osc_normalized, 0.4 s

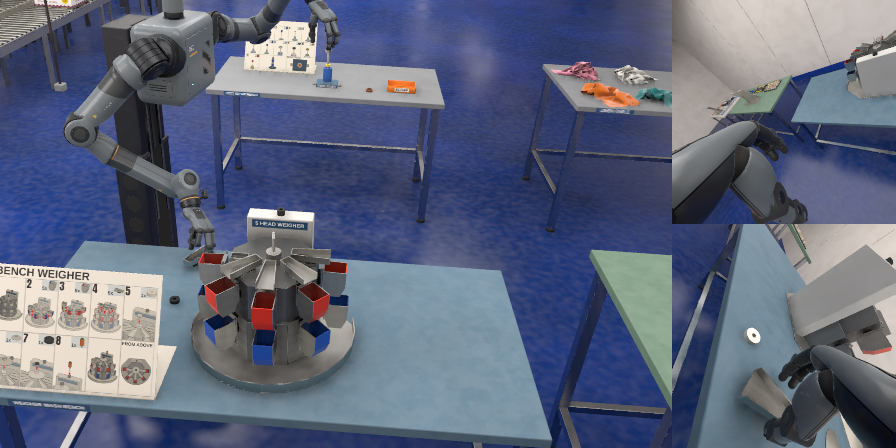R 216 -314 767, -15 -29 -94, 87 -50 2, 54, tips 17 11 124, 27 82 125, 6 82 125, -13 40 66. L 469 281 1313, 1 1 -100, -86 51 0, 69, tips 17 -4 124, 27 -89 125, 6 -89 125, -13 -40 67. Base. Camera 924 -1870 1865, -15 85 -51, 98 20 5

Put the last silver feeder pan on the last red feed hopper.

[-0.002, -0.001, -0.083, 0.000, 0.000, 0.000, -0.13, 0.000, 0.000, 0.000, 0.000, 0.000, 0.000, 0.000, 0.000, 0.000, 0.000, 0.000, 0.000, 0.000, 0.000, 0.000, 0.000, 0.000, 0.000, -0.45, 0.000, 0.000, 0.000, 0.000, 0.000, 0.000, 0.000, 0.000, 0.000, 0.000, 0.000, 0.000, 0.000, 0.000, 0.000]
